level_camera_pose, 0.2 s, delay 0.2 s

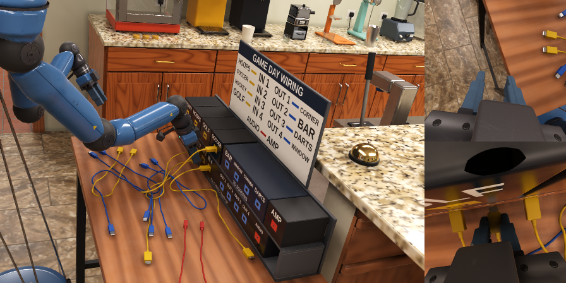R 48 802 1467, 39 91 15, 36 0 -93, 20. L -346 741 1733, 59 81 -8, -10 -2 -99, 34. Base. Camera 1662, 6 44 89, 99 -14 0
R512701617539591515536500407020 L414685683559581492490498401034 B500500500

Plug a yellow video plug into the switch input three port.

R514700618539591515536500407000
